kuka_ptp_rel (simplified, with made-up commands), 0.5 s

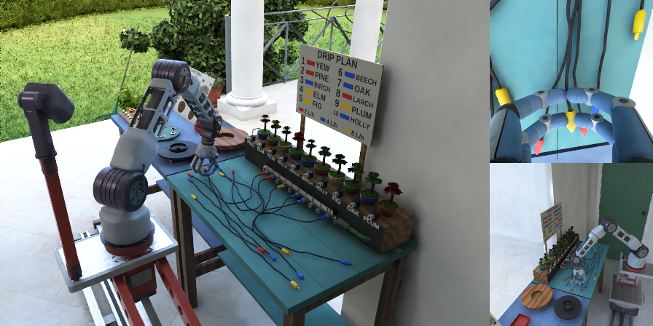R joints 58 44 96 8 50 -155, 599 -456 32, 0 20 -98, -3 98 20, 0, tips 18 -12 130, 18 2 130, -18 10 131, -18 -12 131. Torso joints 408. Base. Camera -831 299 915, 73 -50 -46, -56 -83 0

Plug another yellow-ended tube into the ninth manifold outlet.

PTP_REL {A1 0.21, A2 -0.12, A3 -0.20, A4 0.03, A5 0.28, A6 0.30}
SET_index({index_x 0.0, index_y -1.2, index_z -0.9})
SET_middle({middle_x 0.0, middle_y -1.1, middle_z -0.8})
SET_ring({ring_x 0.0, ring_y 1.0, ring_z -0.4})
